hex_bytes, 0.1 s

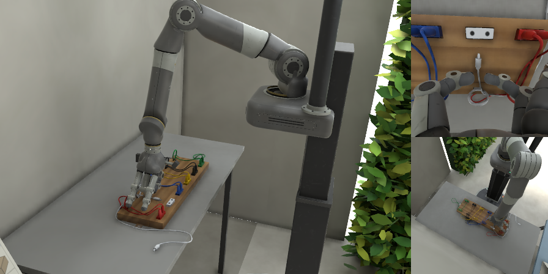R -158 799 1418, -1 100 -3, -32 -3 -95, 18, tips 0 -22 158, 30 125 157, 0 19 160, -30 122 159. Base. Camera 851, 2 37 93, 100 -6 0

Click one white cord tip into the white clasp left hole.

7FE7F684682680C816E34800800800800800800800800800800800800800800800
